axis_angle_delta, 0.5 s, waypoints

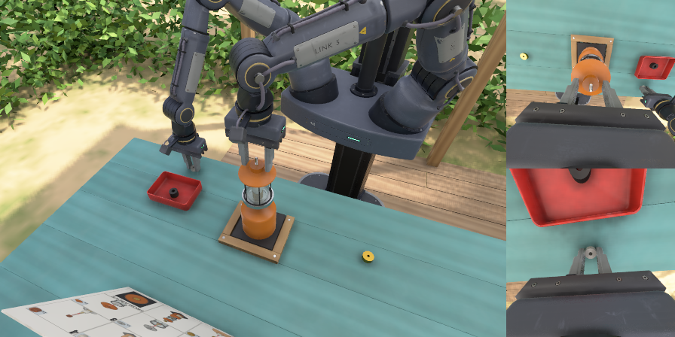R 470 -356 19, 0 0 -100, 21 -98 0, 21. L 532 -44 260, 0 0 -100, 22 -98 0, 44. Base. Camera 894 230 710, -55 -43 -72, -59 81 -4

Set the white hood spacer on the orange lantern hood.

right position: 0.5 2.2 5.8; gripper: 1.7
left position: -0.8 2.9 4.9; rotation: -0.75 -0.56 -0.36 0.1; gripper: 4.1
